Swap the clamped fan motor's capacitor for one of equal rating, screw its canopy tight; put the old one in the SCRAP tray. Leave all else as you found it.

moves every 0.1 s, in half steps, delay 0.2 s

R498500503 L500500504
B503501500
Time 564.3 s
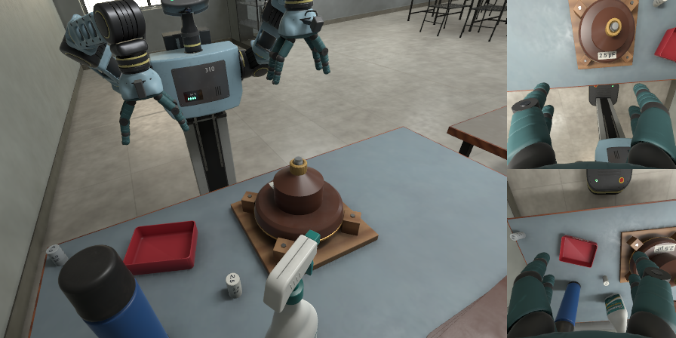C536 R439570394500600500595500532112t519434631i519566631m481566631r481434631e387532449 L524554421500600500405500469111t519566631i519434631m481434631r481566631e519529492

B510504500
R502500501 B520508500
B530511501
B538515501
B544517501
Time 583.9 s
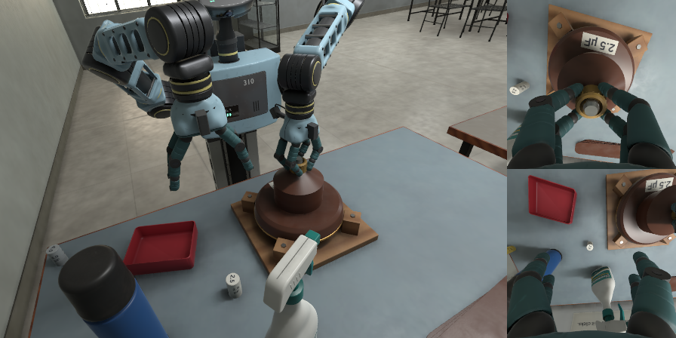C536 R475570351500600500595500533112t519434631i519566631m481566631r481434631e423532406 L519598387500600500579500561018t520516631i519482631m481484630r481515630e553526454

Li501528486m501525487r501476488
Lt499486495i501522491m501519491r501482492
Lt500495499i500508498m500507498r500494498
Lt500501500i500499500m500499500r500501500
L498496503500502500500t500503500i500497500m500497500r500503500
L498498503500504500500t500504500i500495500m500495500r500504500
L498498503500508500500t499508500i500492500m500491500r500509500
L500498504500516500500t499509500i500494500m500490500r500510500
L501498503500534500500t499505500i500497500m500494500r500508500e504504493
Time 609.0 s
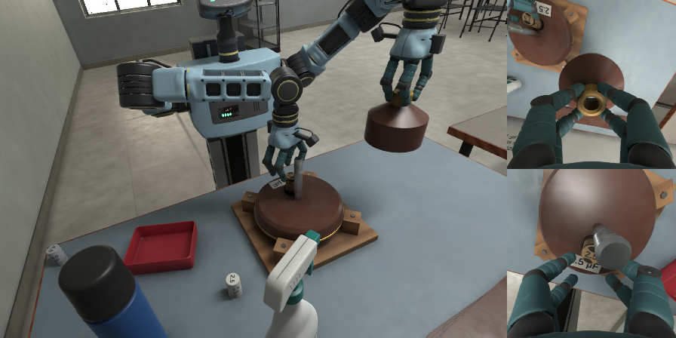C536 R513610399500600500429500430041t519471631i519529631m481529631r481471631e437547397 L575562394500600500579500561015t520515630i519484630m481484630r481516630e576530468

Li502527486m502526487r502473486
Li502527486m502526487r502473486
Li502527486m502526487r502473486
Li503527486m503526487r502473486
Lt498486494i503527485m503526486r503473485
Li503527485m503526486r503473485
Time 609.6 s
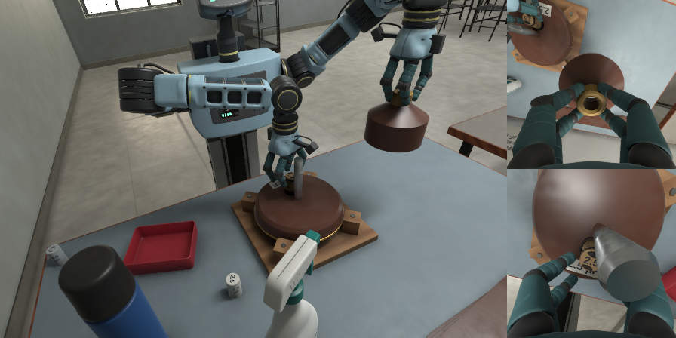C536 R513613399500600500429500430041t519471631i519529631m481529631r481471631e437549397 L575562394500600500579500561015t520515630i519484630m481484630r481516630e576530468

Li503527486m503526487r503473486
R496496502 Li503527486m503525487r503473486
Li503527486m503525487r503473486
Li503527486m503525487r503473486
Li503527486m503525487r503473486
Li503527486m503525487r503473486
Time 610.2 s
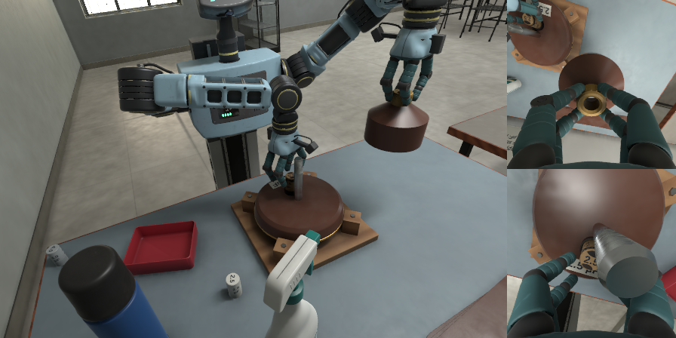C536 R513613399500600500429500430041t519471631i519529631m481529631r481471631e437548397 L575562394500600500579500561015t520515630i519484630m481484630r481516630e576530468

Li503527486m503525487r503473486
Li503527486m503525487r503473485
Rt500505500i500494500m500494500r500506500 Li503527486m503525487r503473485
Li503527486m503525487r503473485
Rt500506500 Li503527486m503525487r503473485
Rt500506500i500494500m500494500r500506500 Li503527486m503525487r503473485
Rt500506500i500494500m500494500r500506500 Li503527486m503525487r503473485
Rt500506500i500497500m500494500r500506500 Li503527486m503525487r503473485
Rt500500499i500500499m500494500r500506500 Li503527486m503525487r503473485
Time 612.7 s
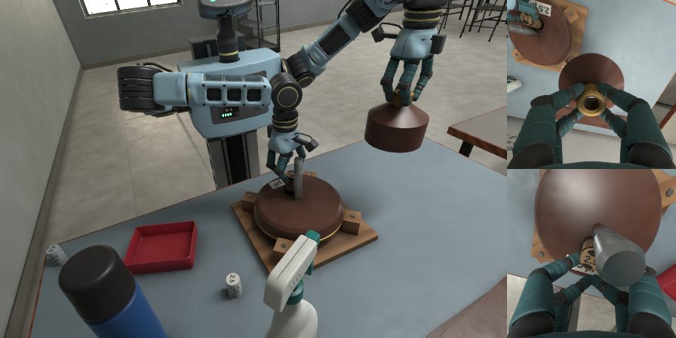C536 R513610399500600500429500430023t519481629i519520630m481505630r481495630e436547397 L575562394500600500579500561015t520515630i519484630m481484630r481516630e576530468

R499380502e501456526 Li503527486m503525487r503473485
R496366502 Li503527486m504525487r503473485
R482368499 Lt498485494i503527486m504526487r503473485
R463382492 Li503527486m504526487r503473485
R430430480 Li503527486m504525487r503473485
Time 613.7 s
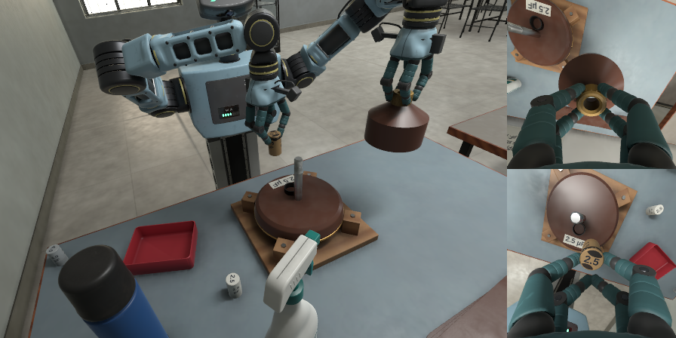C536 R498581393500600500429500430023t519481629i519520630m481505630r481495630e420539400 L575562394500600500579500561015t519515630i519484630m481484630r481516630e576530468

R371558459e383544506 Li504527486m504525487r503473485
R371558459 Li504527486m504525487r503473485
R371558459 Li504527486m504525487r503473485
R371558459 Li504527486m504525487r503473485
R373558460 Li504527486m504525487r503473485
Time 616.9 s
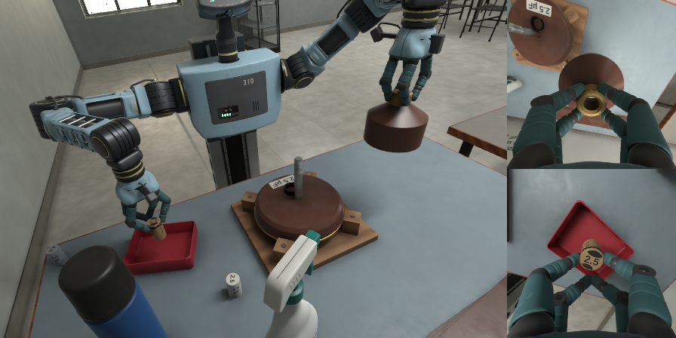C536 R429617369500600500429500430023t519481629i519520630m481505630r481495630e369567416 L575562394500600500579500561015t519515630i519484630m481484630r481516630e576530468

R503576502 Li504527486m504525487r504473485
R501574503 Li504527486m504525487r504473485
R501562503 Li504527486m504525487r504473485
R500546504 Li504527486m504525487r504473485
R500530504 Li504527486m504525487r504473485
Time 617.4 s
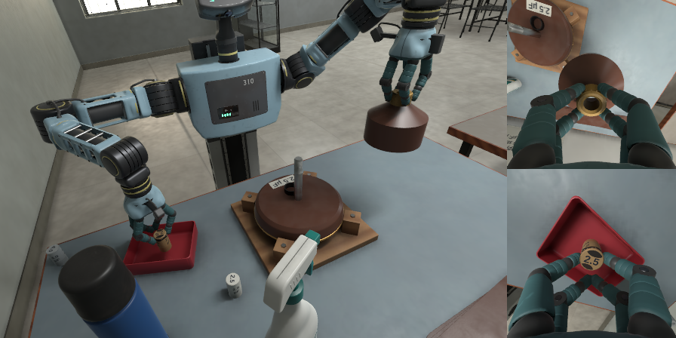C536 R429631369500600501429500430023t519481629i519520630m481505630r481495630e369570416 L575562394500600500579500561015t519515630i519484630m481484630r481516630e576530468

R501516503 Li504527486m504525487r504473485
Li504527486m504525487r504473485
Li504527486m504525487r504473485
Li504527486m504525487r504473485
Li504527486m504525487r504473485
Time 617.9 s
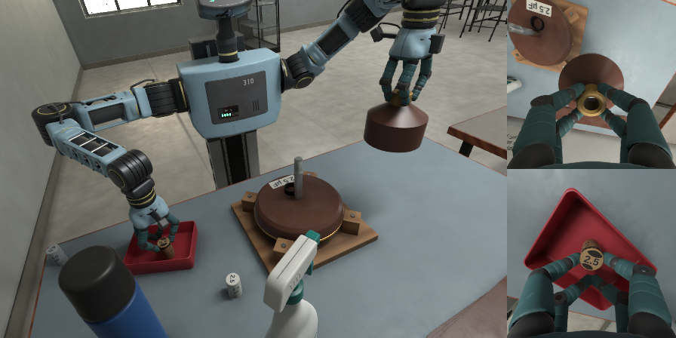C536 R429635369500600500429500430023t519481629i519520630m481505630r481495630e369571415 L575562394500600500579500561015t519515630i519484630m481484630r481516630e576530468

Li504527486m504525487r504473485
Rt500515495i500475489m500478487r500522487 Li504527486m504525487r504473485
Rt500499500i500499500m500499500r500499500 Li504527486m504525487r504473485
Rt500498500i500502500m500502500r500498500 Li504527486m504525487r504473485
Rt500496500i500504500m500504500r500496500 Li504527486m504525487r504473485
Rt500490500i500510500m500516500r500485500 Li504527486m504525487r504473485
Rt500487501i500512500m500521501r500480501 Li504527486m504525487r504473485
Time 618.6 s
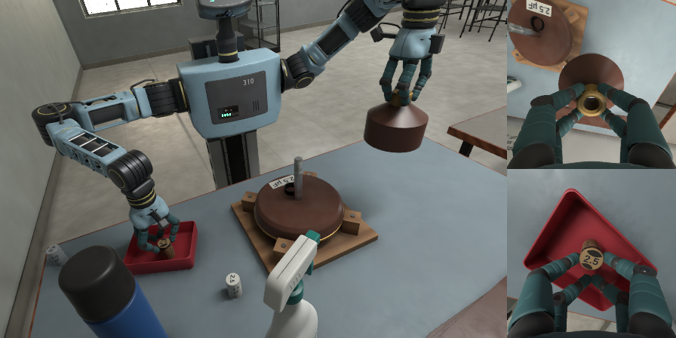C536 R429635369500600500429500430030t519477630i519524631m481508630r481491630e369571415 L575562394500600500579500561015t519515630i519484630m481484630r481516630e576530468

Rt500493501i500506500r500482500 Li504527486m504525487r504473485
Rt500501501i500500501m500511500r500489500 Li504527486m504525487r504473485
Ri500497500 Li504527486m504525487r504473485
Ri500498500 Li504527486m504525487r504473485
R501488503 Li504527486m504525487r504473485
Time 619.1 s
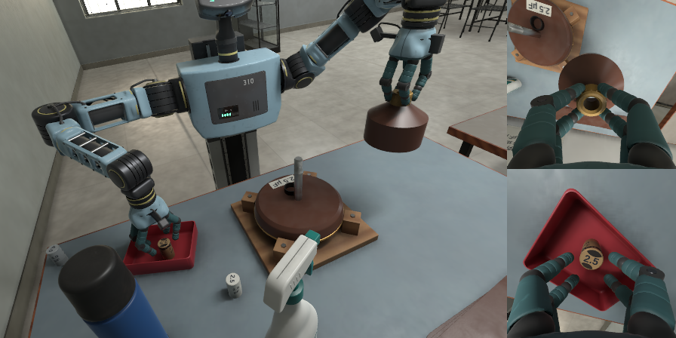C536 R429635369500600500429500430043t519471631i519530631m481528631r481472631e369571415 L575562394500600500579500561015t519515630i519484630m481484630r481516630e576530468

R501470503 Li504527486m504525487r504473485
R504440500 Li504527486m504525487r504473485
R512412495 Li504527486m504525487r504473485
R535410479e532462470 Li504527486m504525487r504472485
R567436460e561454443 Li504527486m504525487r504472485
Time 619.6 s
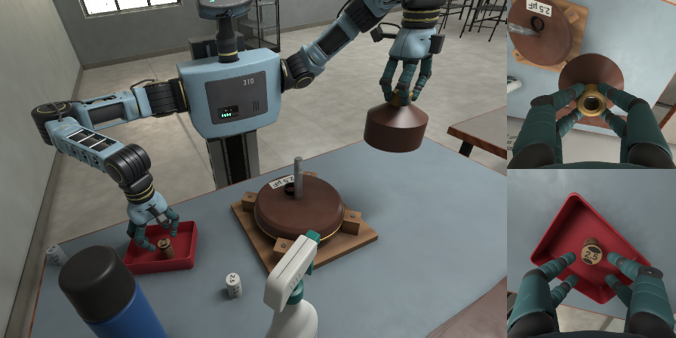C536 R430626368500600500429500430042t519471631i519529631m481529631r481471631e369570415 L575562394500600500579500561015t519515630i519484630m481484630r481516630e576530468

R597470441 Li504527486m504525487r504472485
R616498431 Li504527486m504525487r504472484
R624512426 Li504527486m504525487r504472484
R626520427 Li504527486m504525487r504472484
R626522427 Li504527486m504525487r504473485
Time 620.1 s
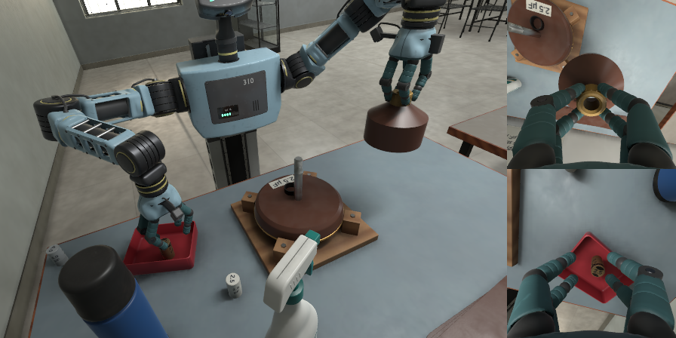C536 R447621358500600501429501430042t519471631i519529631m481529631r481471631e385563402 L575562394500600500579500561015t519515630i519484630m481484630r481516630e576530468

R622524430 Li504527486m504525487r504473485
R612522435 Li504527486m504525487r504473485
R593518448 Li504527486m504525487r504472484
R565514464 Li504527486m504525487r504472484
R536508482 Li504527486m504525487r504472484
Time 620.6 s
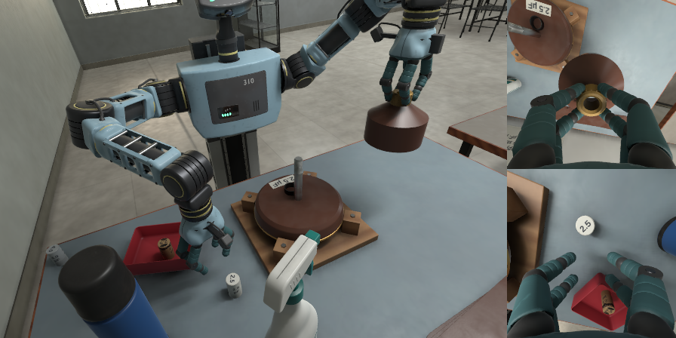C536 R470625344500600502429501430042t519471631i519529631m481529631r481471631e410564392 L575562394500600500579500561015t519515630i519484630m481484630r481516630e576529468

R516504493 Li504527486m504525487r504473485
Li504527486m504525487r504473485
Li504527486m504525487r504472484
Li504527486m504525487r504472484
Li504527486m504525487r504472484
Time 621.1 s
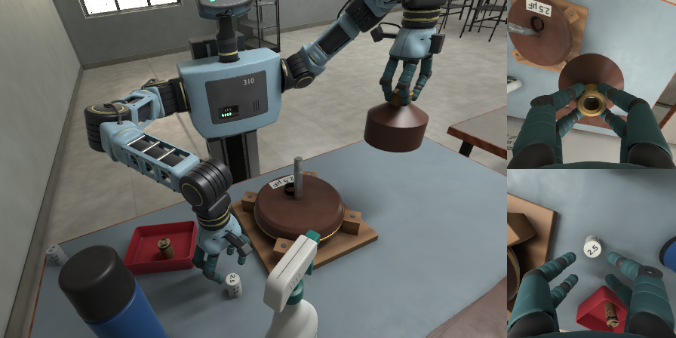C536 R475626342500600501429501430042t519471631i519529631m481529631r481471631e415565391 L575562394500600500579500561015t519515630i519484630m481484630r481516630e576529468

Li504527486m504525487r504473484
Li504527486m504525487r504473484
R495498501 Li504527486m504525487r504473485
Li504527486m504525487r504473485
Li504527486m504525487r504473485
Li504527486m504525487r504473485
Li504527486m504525487r504473485
Li504527486m504525487r504473485
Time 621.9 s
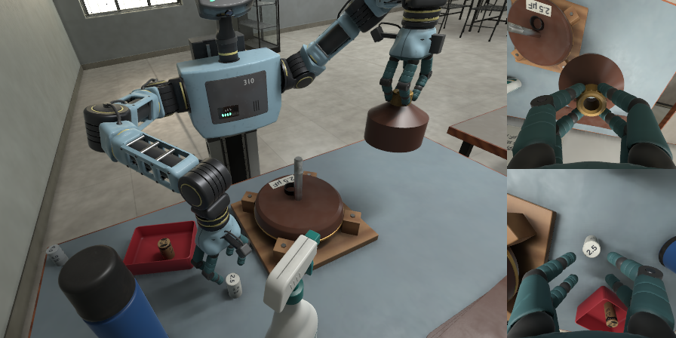C536 R474626342500600500429500430042t519471631i519529631m481529631r481471631e415565391 L575562394500600500579500561015t519515630i519484630m481484630r481516630e576530468

Li504527486m504525487r504473485
R499502502 Li504527486m504525487r504473485
R499512502 Li504527486m504525487r504473485
R499526502 Li504527486m504525487r504473485
R499538502497500501500 Li504527486m504525487r504473485
R499546502 Li504527486m504525487r504473485
R498544503 Li504527486m504525487r504473485
R498538503e509512496 Li504527486m504525487r504473485
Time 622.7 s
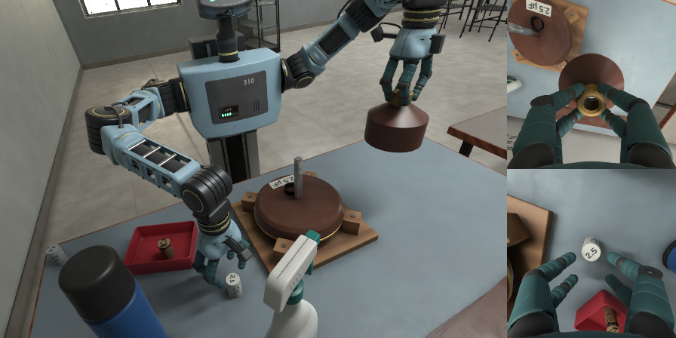C536 R474631341500600500429500430042t519471631i519529631m481529631r481471631e415567390 L575562394500600500579500561015t519515630i519484630m481484630r481516630e576530468

R498524503 Li504527486m504525487r504473485
Li504527486m504525487r504473485
Li504527486m504525487r504473485
R499500502 Li504527486m504525487r504473485
Li504527486m504525487r504473485
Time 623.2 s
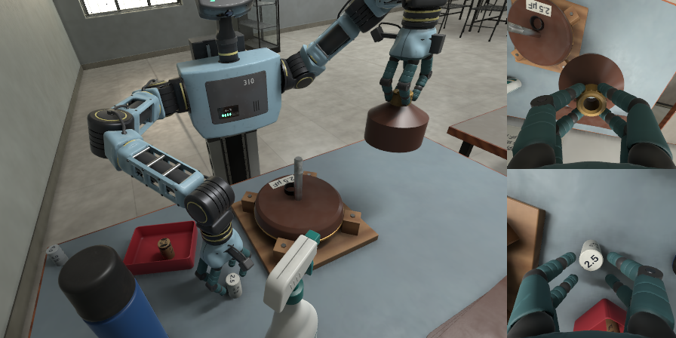C536 R474637342500600499429499430042t519471631i519529631m481529631r481471631e416568390 L575562394500600500579500561015t519515630i519484630m481484630r481516630e576530468

Li504527486m504525487r504473485
Rt500505500i500495500m500495500r500505500 Li504527486m504525487r504473485
Li504527486m504525487r504473485
Rt500505500i500495500m500495500 Li504527486m504525487r504473485
Rt500505500i500495500m500495500r500505500 Li504527486m504525487r504473485
Rt500505500i500495500m500495500r500505500 Li504527486m504525487r504473485
Rt500505500i500495500m500495500 Li504527486m504525487r504473485
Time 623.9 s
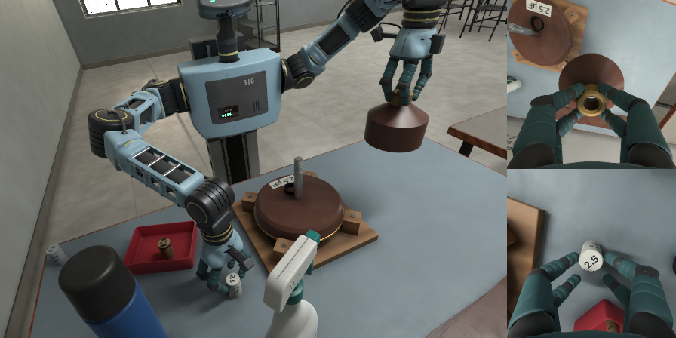C536 R474637341500600499429499430029t519478631i519523631m481523631r481477631e416568390 L575562394500600500579500561015t519515630i519484630m481484630r481516630e576530468

Rt500501500i500499500m500495500r500504500 Li504527486m504525487r504473485
Rm500495500r500504500 Li504527486m504525487r504473485
Rt500500499i500500499m500495500r500504500 Li504527486m504525487r504473485
Rm500495500r500504500 Li504527486m504525487r504473485
Rm500495500r500504500 Li504527486m504525487r504473485
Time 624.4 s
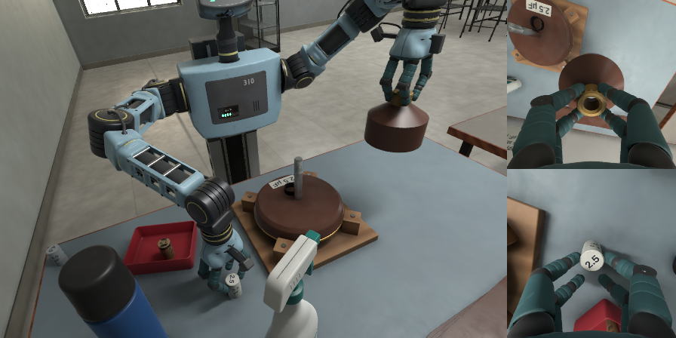C536 R474637341500600499429499430028t519479631i519523631m481515631r481483631e416568390 L575562394500600500579500561015t519515630i519484630m481484630r481516630e576530468

Rm500495500r500504500 Li504527486m504525487r504473485
Ri500501500m500495500r500504500 Li504527486m504525487r504473485
Rm500495500r500504500 Li504527486m504525487r504473485
Rm500495500r500504500 Li504527486m504525487r504473485
Rm500495500r500504500 Li504527486m504525487r504473485
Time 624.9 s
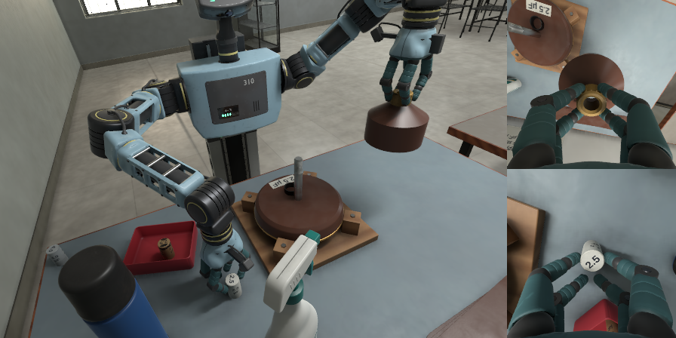C536 R474637341500600499429499430029t519479631i519524631m481509631r481488631e416568390 L575562394500600500579500561015t519515630i519484630m481484630r481516630e576530468

Rt500506499i500491498m500492496r500508497 Li504527486m504525487r504473485
Rt500518493i500472489m500476485r500524486 Li504527486m504525487r504473485
Rt500528486i500458477m500464471r500536472 Li504527486m504525487r504473485
Rt500530483i500456472m500463467r500538468 Li504527486m504525487r504473485
R498496503 Li504527486m504525487r504473485
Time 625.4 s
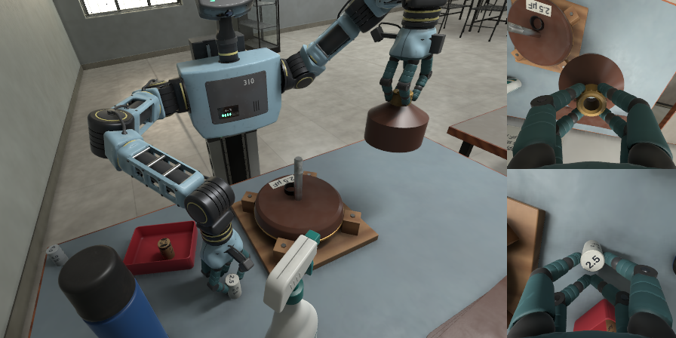C536 R474637341500600499429499430023t519482630i519522630m481503629r481494629e416568390 L575562394500600500579500561015t519515630i519484630m481484630r481516630e576530468

R498478503t500528485 Li504527486m504525487r504473485
R498454503 Li504527486m504525487r504473485
R501420503 Li504527486m504525487r504473485
R503390506 Li504527486m504525487r504473485
R511372518 Li504527486m504525487r504473485
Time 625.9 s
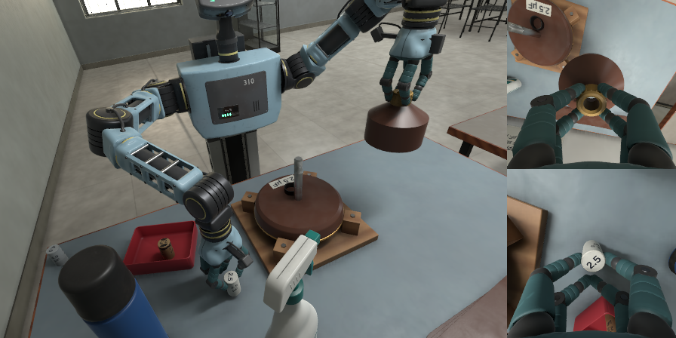C536 R474631342500600499429500430023t519483629i519522630m481503629r481494629e415566391 L575562394500600500579500561015t519515630i519484630m481484630r481516630e576530468

R519366534 Li504527486m504525487r504473485
R537374556 Li504527486m504525487r504473485
R549386575 Li504527486m504525487r504473485
R559400590e524448514 Li504527486m504525487r504473485
R564408597502500501500e529450517 Li504527486m504525487r504473485
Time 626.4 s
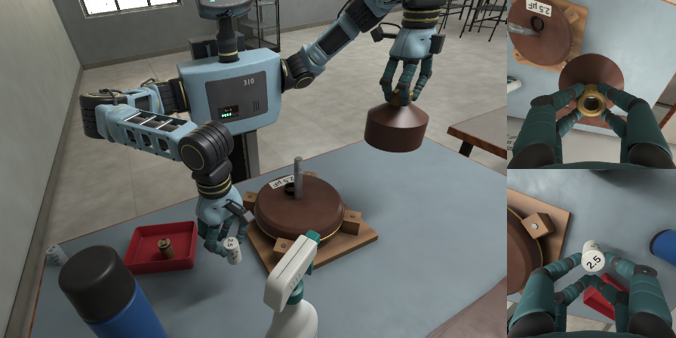C536 R479607348500600499429499430023t519483629i519522630m481503629r481494629e416556393 L575562394500600500579500561015t519515630i519484630m481484630r481516630e576530468

R566412601e536450518 Li504527486m504525487r504473485
R567414604 Li504527486m504525487r504473485
R569414605 Li504527486m504525487r504473485
R569414605 Li504527486m504525487r504473485
R569422608 Li504527486m504525487r504473485
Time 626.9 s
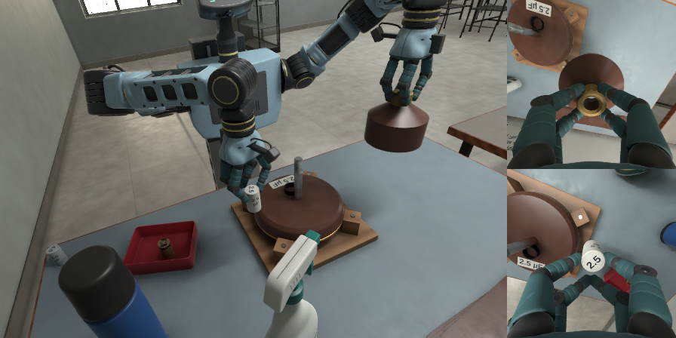C536 R492590367500600499429499430023t519483629i519522630m481503629r481494629e422546397 L575562394500600500579500561015t519515630i519484630m481484630r481516630e576530468

R572432611 Li504527486m504525487r504473485
R574450615 Li504527486m504525487r504473485
R575468613t500527486i500456471 Li504527486m504525487r504473485
R564484597 Li504527486m504525487r504473485
R550494578 Li504527486m504525487r504473485
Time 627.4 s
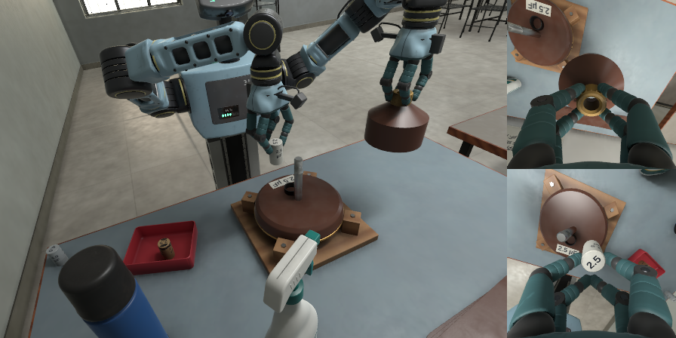C536 R506577388499600499429499430023t519483629i519522630m481503629r481494629e433539402 L575562394500600500579500561015t519515630i519484630m481484630r481516630e576530468

R529500549e527490513 Li504527486m504525487r504473485
Li504527486m504525487r504473485
R503500511 Li504527486m504525487r504473485
R499498506501500498500 Li504527486m504525487r504473485
Li504527486m504525487r504473485
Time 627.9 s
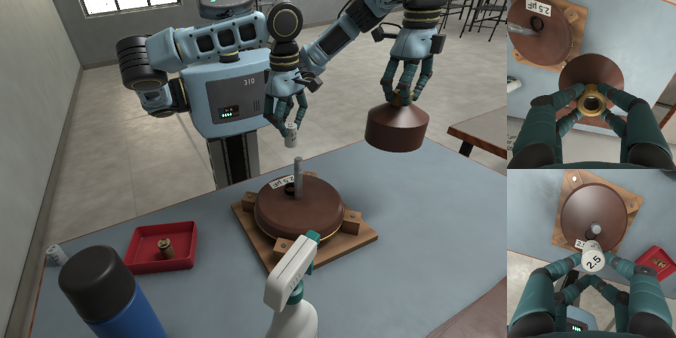C536 R513577398499600500429499430023t519483629i519522630m481503629r481494629e438537404 L575562394500600500579500561015t519515630i519484630m481484630r481516630e576530468

Li504527486m504525487r504473485
R496502502 Li504527486m504525487r504473485
R496520502 Li504527486m504525487r504473485
R496544502 Li504527486m504525487r504473485
R496576502 Li504527486m504525487r504473485
R496600502 Li504527486m504525487r504473485
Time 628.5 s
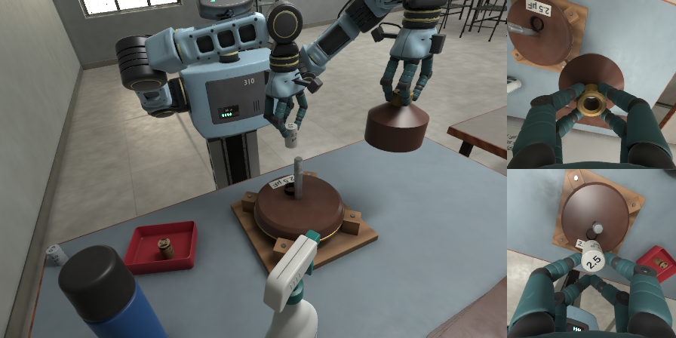C536 R513579399500600500429500430023t519483629i519522630m481503629r481494629e438538404 L575562394500600500579500561015t519515630i519484630m481484630r481516630e576530468

R496616502 Li504527486m504525487r504473485
R496620502 Li504527486m504525487r504473485
R496612502 Li504527486m504525487r504473485
R495598504e500532484 Li504527486m504525487r504473485
R495572504 Li504527486m504525487r504473485
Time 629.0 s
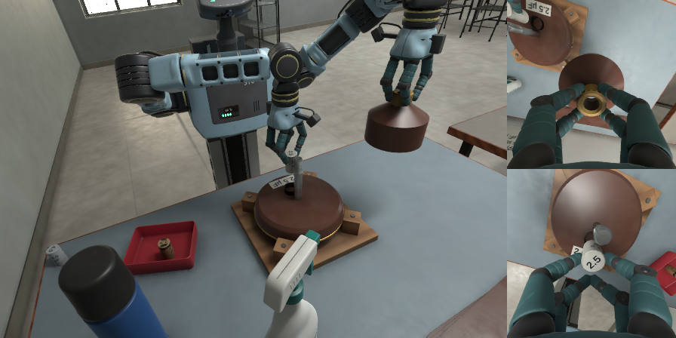C536 R513603399500600500429500430023t519483629i519522630m481503629r481494629e436545399 L575562394500600500579500561015t519515630i519484630m481484630r481516630e576530468

R496550502 Li504527486m504525487r504473485
R496532502 Li504527486m504525487r504473485
R499524502 Li504527486m504525487r504473485
R496522502 Li504527486m504525487r504473485
R498522503 Li504527486m504525487r504473485
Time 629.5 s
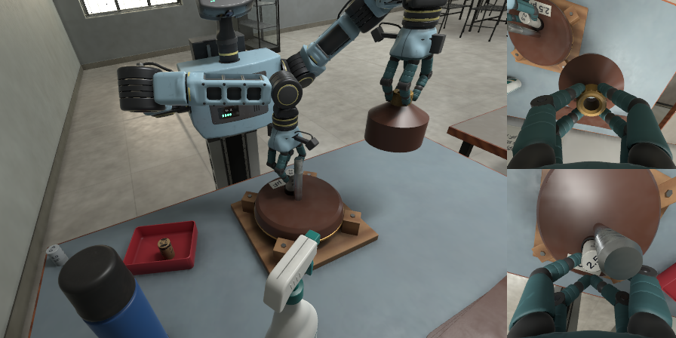C536 R513611399500600500429500430023t519483629i519522630m481503629r481494629e437548397 L575562394500600500579500561015t519515630i519484630m481484630r481516630e576530468

R496522502 Li504527486m504525487r504473485
R496520502 Li504527486m504525487r504473485
R497520501 Li504527486m504525487r504473485
R497520501 Li504527486m504525487r504473485
Rt500528485i500456472 Li504527486m504525487r504473485
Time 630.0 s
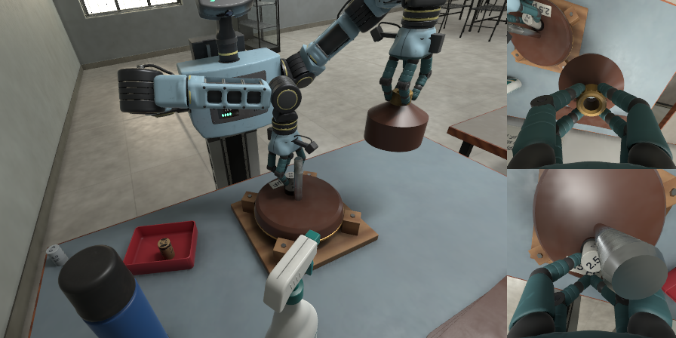C536 R513614399501600499429500430022t519483629i519522630m481503629r481494629e437549397 L575562395500600500579500561015t519515630i519484630m481484630r481516630e576530468

Li504527486m504525487r504473485
Li504527486m504525487r504473486
Li504527486m504525487r504473486
R497514501 Li504527486m504525487r504473485
R497506501 Li504527486m504525487r504473485
R497496501 Li504527486m504525487r504473485
R497494501 Li504527486m504525487r504473485
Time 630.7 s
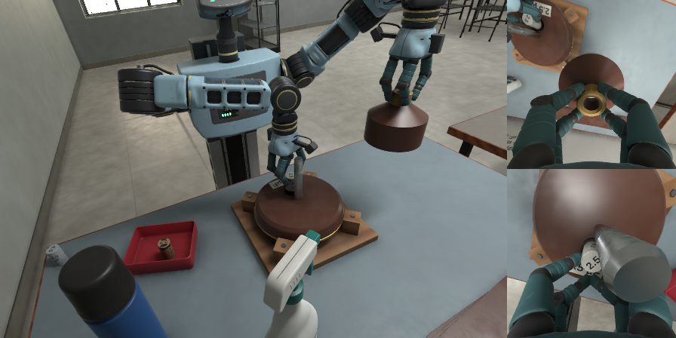C536 R513614399501600499429500430022t519483629i519521630m481503629r481494629e437549397 L575562395500600500579500561015t519515630i519484630m481484630r481516630e576530467

R496492502 Li504527486m504525487r504473486
Li504527486m504525487r504473486
R496494502 Li504527486m504525487r504473485
Li504527486m504525487r504473485
Li504527486m504525487r504473485
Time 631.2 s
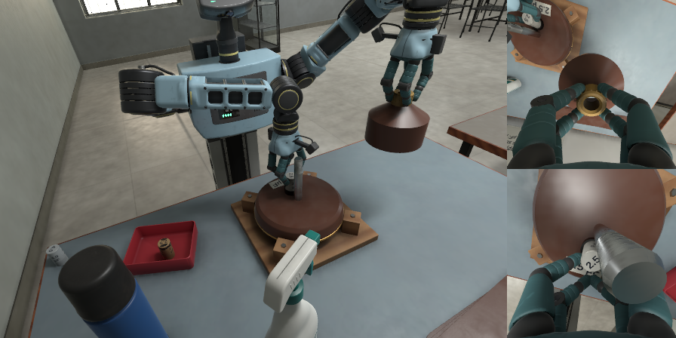C536 R513613399500600500429500430023t519482629i519521630m481503629r481494629e437549397 L575562394500600500579500561015t519515630i519484630m481484630r481516630e576530468

Li504527486m504525487r504473486
Li504527486m504525487r504473486
Rt500522490i500465482m500471478r500530479 Li504527486m504525487r504473486
R496496502t500508497i500487496m500489494r500511494 Li504527486m504525487r504473485
R496494502t500499500i500501500m500501500r500499500 Li504527486m504525487r504473485
R496478502t500497500i500503500m500503500r500497500 Li504527486m504525487r504473486
R496454502t500496500i500505500m500505500r500496500 Li504527486m504525487r504473486
R497420501t500488501i500512500m500522501r500482501 Li504527486m504525487r504473486
R497390501t500488501i500510500m500522501r500482501 Li504527486m504525487r504473486
R497368501t500495501i500504501m500518501r500485501 Li504527486m504525487r504473486
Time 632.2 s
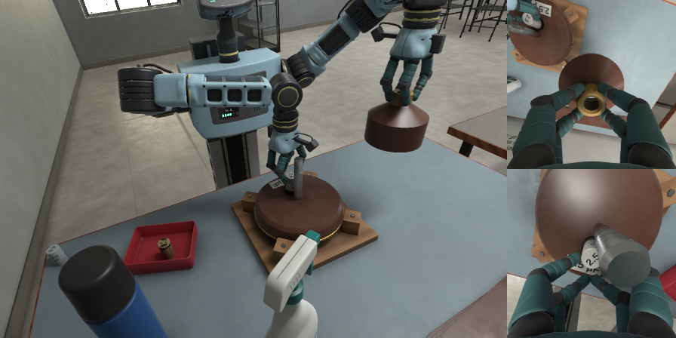C536 R513608399500600500429500430036t519476630i519528631m481511630r481487630e436547397 L575562394500600500579500561015t519515630i519484630m481484630r481516630e576530468

R489362498i500497500r500492500e500452528 L495498501i504527486m504525487r504473486
R463378483m500504500e477458519 L478498501i504527486m504525487r504473486
R431404464i500497500e447472508 L457498498i504527486m504525487r504473486
R400440446e420490495 L425498493i504527486m504525487r504473486
R380466432e401504491 L396498488i504527486m504525487r504473486
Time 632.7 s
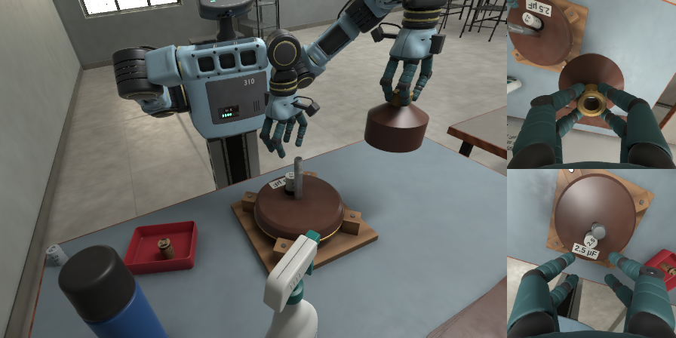C536 R511586397500600500429500430043t519470631i519530631m481528631r481472631e433539401 L574563394500600500579500562015t519515630i519484630m481484630r481516630e576529468

R371484427 L375498485i504527486m504525487r504473486
R368492425 L366498487i504527486m504525487r504473486
R368494428 L362498487i504527486m504525487r504473486
R368496428 L361498488i504527486m504525487r504473486
R370496429 L359498487i504527486m504525487r504473486
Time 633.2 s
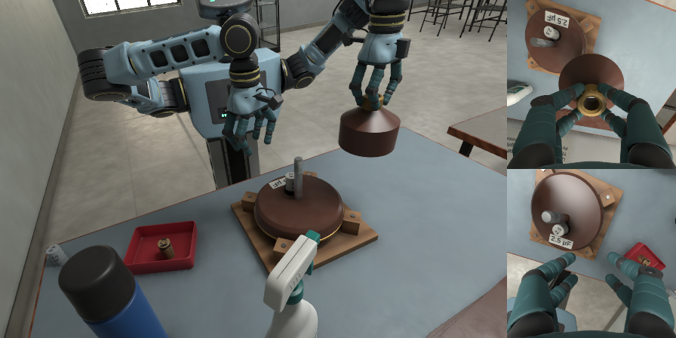C536 R486579382501600500429501430042t519471631i519529631m481529631r481471631e413541400 L551562391500600500579500562015t519515630i519484630m481484630r481516630e568526464

R375496429e423524513 L359500487i504527486m504525487r504473486
R394496440e439518513 L365510486i504527486m504525487r504473486
R416498453 L377526488i504527486m504525487r504473486
R447498471 L414562492i504527486m504525487r504473486
L453596498i504527486m504525487r504473486
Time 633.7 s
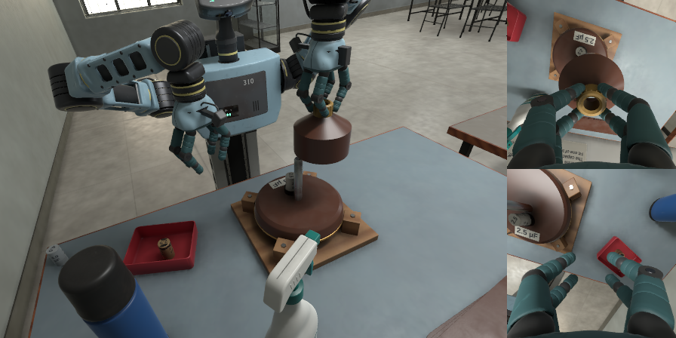C536 R465578370501600500429501430042t519471631i519529631m481529631r481471631e398546402 L527563388501600500579500561015t519515630i519484630m481484630r481516630e555524456

L486620501i504527486m504525487r504473486
L500624504i504527486m504525487r504473486e520518489
L502610504i504527486m504525487r504473486
L501590505i504527486m504525487r504473486
L500564504i504527486m504525487r504473486
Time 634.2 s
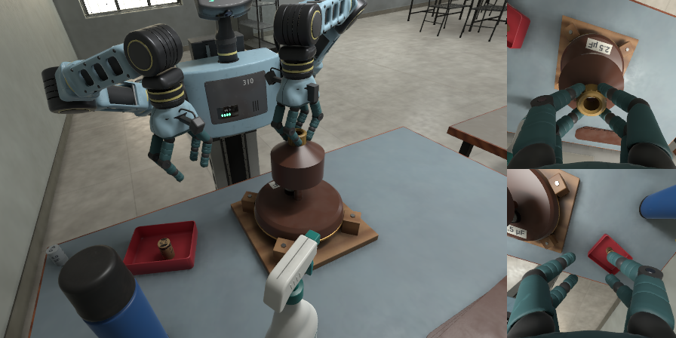C536 R460578367500600500429500430042t519471631i519529631m481529631r481471631e396547402 L519585387500600500579500561015t519515630i519484630m481484630r481516630e556527454

L500546504i504527486m504525487r504473486
L499536502i504526486m504525487r504473485
L499528502500500500500i504527486m504525487r504473485
L499518502i504527486m504525487r504473485
Li504526486m504525487r504473485
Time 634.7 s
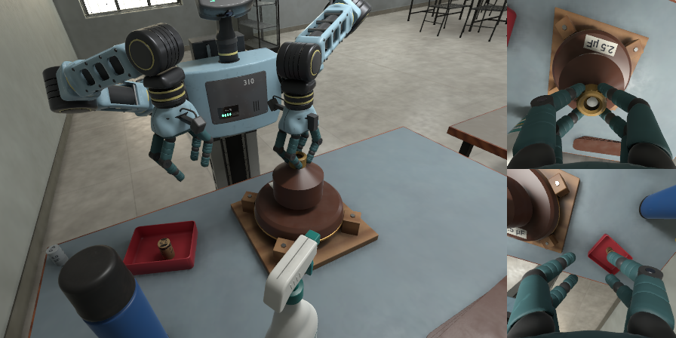C536 R460578367500600500429500430042t519471631i519529631m481529631r481471631e396547402 L519595387500600500579500561015t519515630i519484630m481484630r481516630e558529452

Li504526486m504525487r504473485
Li504527486m504525487r504473486
L496498502i504526486m504525487r504472485
Li504526486m504525487r504473485
Li504526486m504525487r504472485
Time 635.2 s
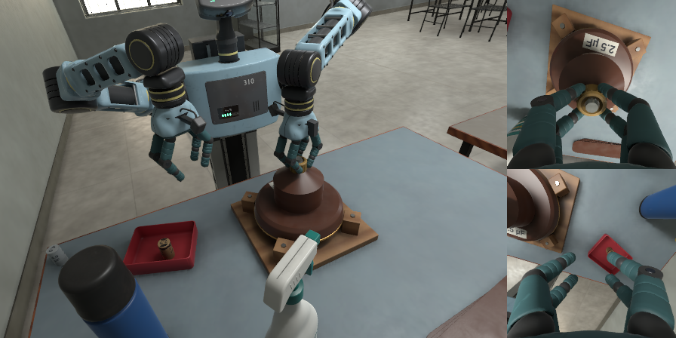C536 R460578367500600500429500430042t519471631i519529631m481529631r481471631e396547402 L519597387500600500579500562015t519516631i519484630m481485630r481516630e558529452

Li504526486m504525487r504472485
L496500502i504526486m504525487r504472485
Li504526486m504525487r504473485
L498502503i504526486m504525487r504472485
Li504526486m504525487r504472485
Li504526486m504525487r504473485
Li504526486m504525487r504473485
Li504526486m504525487r504473485
Li504526486m504525487r504473485
Li504526486m504525487r504473485
L496502502500502500500i504526486m504525487r504473485
L496502502500516500500i504526486m504525487r504473485
L496502502500534500500i504526486m504525487r504473485
L498502503500558500500i504526487m504525488r504472486
L498502503500582500500i504526487m504524488r504472486
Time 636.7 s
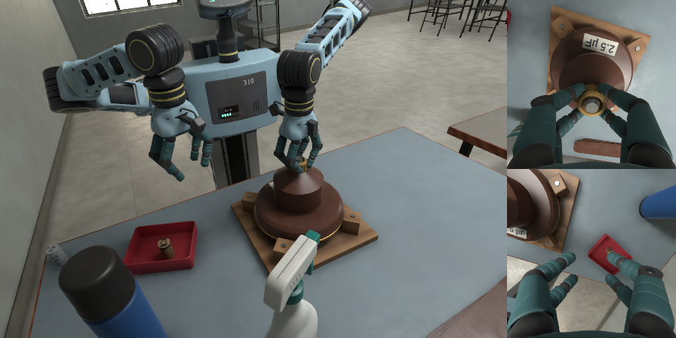C536 R460578367500600500429500430042t519471631i519529631m481529631r481471631e396547402 L519597387500600500583500556015t519516631i519484630m481485630r481516630e558530452

L498502503500608500500i504526486m504525487r504472485
L499502502499628502500i504526486m504525487r504472485
L499502502499640502500i504526486m504524487r504472485
L499502502499646502500i504526486m504524487r504472485
L499502502500650500500i504526487m504524488r504472486
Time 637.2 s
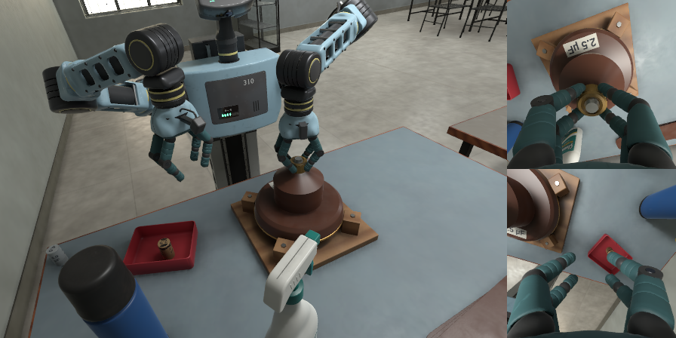C536 R460578367500600500429500430042t519471631i519529631m481529631r481471631e396547402 L519597387500600500600500491015t519516631i519484630m481485630r481516630e563534450

L499502502500650500500i504526487m504524488r504472486e515528486
L499502502500652500500i504526486m504524487r504472485
L499502502499652502500i504526486m504524487r504473485
L499502502501652503500i504526486m504524487r504473485
L499502502501650503500i504526486m504524487r504473485
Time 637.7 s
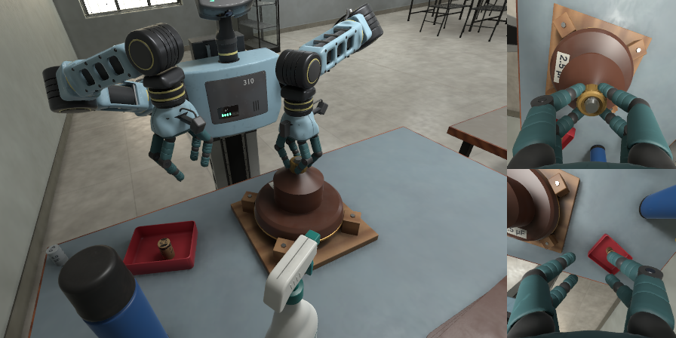C536 R460578367500600500429500430042t519471631i519529631m481529631r481471631e396547402 L519597387500600500546500411015t519516631i519484630m481485630r481516630e566540447

L499502502502650501500i504526487m504525488r504473486
L499502502499650502500i504526486m504525487r504473485e509526489
L499502502499652502500i504526486m504525487r504473485
L499502502499652502500i504526486m504525487r504473485
L499502502500652500500i504526486m504525487r504473485
